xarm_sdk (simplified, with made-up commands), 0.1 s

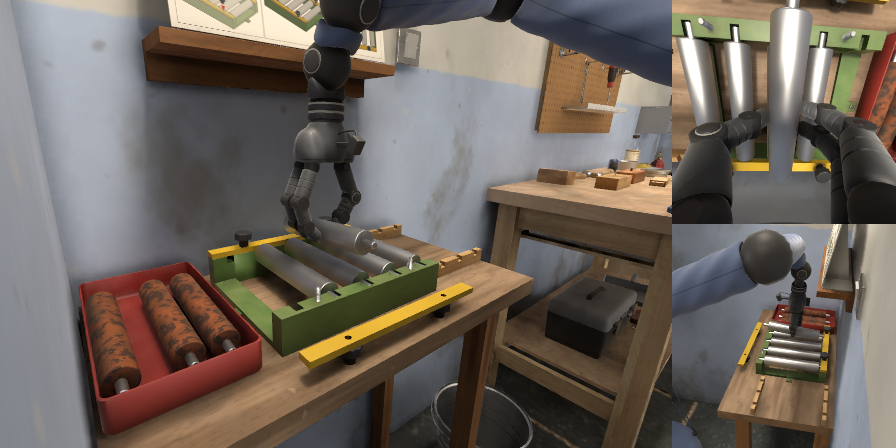R 722 -12 125, -2 5 -100, 34 94 4, 33, tips 0 -28 176, 15 28 178, -15 28 178. Base. Camera 391 475 298, 51 -82 -27, -84 -54 2
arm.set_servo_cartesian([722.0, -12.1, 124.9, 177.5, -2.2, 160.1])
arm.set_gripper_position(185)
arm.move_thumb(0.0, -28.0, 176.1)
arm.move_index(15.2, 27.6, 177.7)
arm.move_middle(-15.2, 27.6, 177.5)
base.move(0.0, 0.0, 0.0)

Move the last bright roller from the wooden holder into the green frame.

arm.set_servo_cartesian([734.7, 47.4, 126.4, 176.1, -3.1, 160.2])
arm.set_gripper_position(101)
arm.move_thumb(0.0, 0.6, 164.3)
arm.move_index(15.2, 5.5, 170.4)
arm.move_middle(-15.2, 5.5, 170.2)
base.move(0.1, 0.0, 0.0)
